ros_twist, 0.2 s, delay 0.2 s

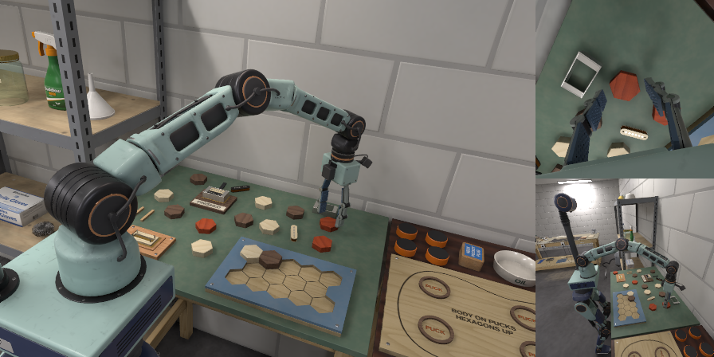R 618 -310 37, -1 1 -100, -62 -78 0, 72. Base. Camera -383 -426 657, 84 27 -47, 35 -93 8

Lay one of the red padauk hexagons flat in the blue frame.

twist: {linear: {x: -0.002, y: 0.000, z: -0.012}, angular: {x: 0.00, y: 0.00, z: 0.00}}
gripper: {position: 0.064}
cmd_vel: {linear: {x: 0.000, y: 0.000}, angular: {z: 0.00}}
